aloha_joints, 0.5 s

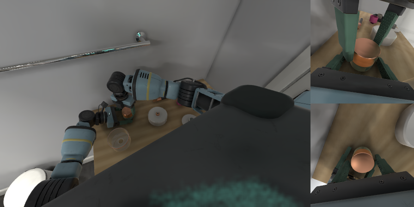R joints 78 16 -68 77 59 -95 107, 528 -79 55, -1 0 -100, -79 -61 1, 71. L joints 56 -3 -27 47 82 -73 89, 527 -74 15, -10 -92 -39, -99 11 0, 86. Torso joints 469. Base. Head -30 52. Camera 137 -38 581, 53 -31 -79, -50 -86 0
[0.980, -0.053, -0.469, 0.820, 1.434, -1.272, 1.561, 0.78, 1.368, 0.271, -1.193, 1.340, 1.036, -1.655, 1.862, 0.65, 0.469, 0.000, 0.000, 0.000, -0.526, 0.909]

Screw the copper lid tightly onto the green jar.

[0.962, -0.012, -0.457, 0.890, 1.438, -1.299, 1.595, 0.78, 1.388, 0.276, -1.176, 1.369, 1.052, -1.695, 1.880, 0.65, 0.469, 0.000, 0.000, 0.000, -0.525, 0.909]
